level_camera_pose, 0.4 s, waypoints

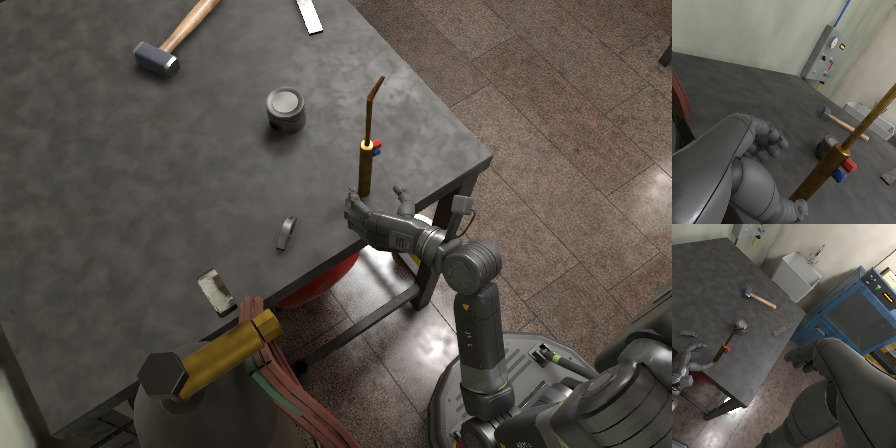R 297 480 466, 0 100 0, -67 0 75, 96, tips 15 -12 123, 21 106 124, 4 106 125, -13 107 122, -28 104 102. L 60 940 517, -18 42 89, 98 8 17, 61, tips 15 -9 125, 21 -86 126, 4 -83 126, -13 -83 121, -28 -84 109. Camera 2019, -1 90 44, 100 1 0
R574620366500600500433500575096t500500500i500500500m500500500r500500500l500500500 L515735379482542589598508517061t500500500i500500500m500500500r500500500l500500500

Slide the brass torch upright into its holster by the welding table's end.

R574620367 L512738396482543589598508516047t500491500i500508499m500507500r500505500l500504500
